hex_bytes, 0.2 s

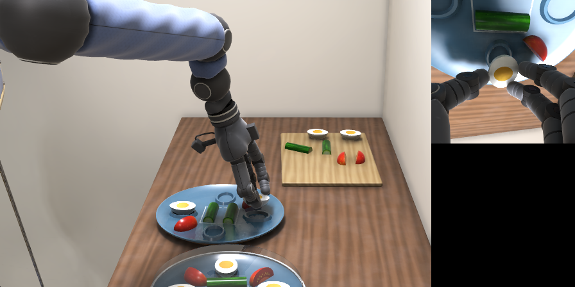R 64 614 1289, 33 94 10, 13 -15 98, 30, tips 0 -30 176, 15 29 178, -15 16 178. Base. Camera 1529, -1 36 93, 100 3 0

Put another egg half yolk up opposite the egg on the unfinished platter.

8007E985D7FF7FE807E74800800800800800800800800800800800800
